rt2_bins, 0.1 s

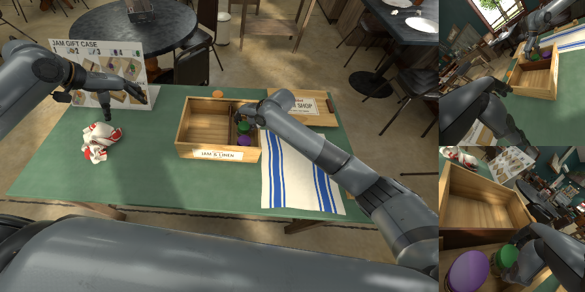R 596 -31 83, -1 0 -100, 66 75 0, 46, tips 16 14 124, 26 78 125, 6 76 124, -14 43 57. L 470 359 261, 0 0 -100, -76 64 0, 96, tips 17 13 122, 29 -106 123, 6 -107 125, -18 -107 121. Base. Head 8 58. Camera 118 9 666, 52 7 -85, 14 -99 0

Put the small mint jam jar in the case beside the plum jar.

0 128 128 128 128 128 128 169 126 114 130 129 135 129 128 135 130 128 128 128 128 128 128 128 128 128 0 128 128 128 128 128 128 128 128 128 128 128 128 128 128 128 128 128
